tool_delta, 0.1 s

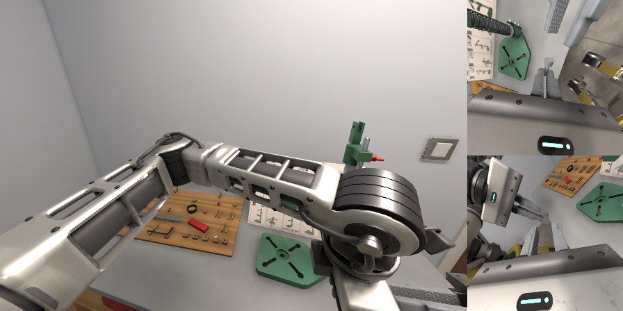R 246 277 142, -86 34 37, 50 47 73, 27. L 176 296 169, 22 95 23, -21 27 -94, 6. Base. Head 22 20. Camera 511, 0 34 94, 100 0 0

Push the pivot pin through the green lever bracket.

R500500500 L506501497496506507494 B500500500
